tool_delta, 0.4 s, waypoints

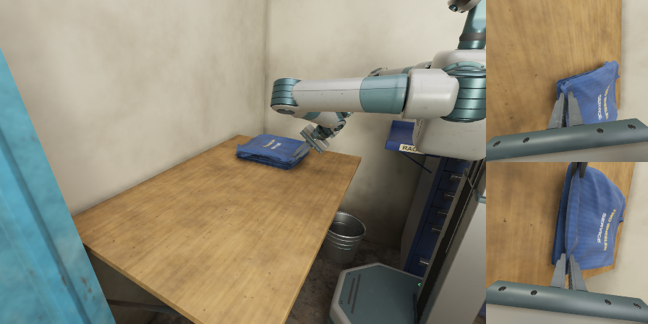R 347 473 1292, -58 78 23, -67 -62 41, 8. L 244 473 1114, -50 78 38, -67 -62 41, 7. Base. Camera 538, 0 41 91, 100 1 0

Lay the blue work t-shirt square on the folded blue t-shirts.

R500501495501500501518 L500500496502500500518 B500500500
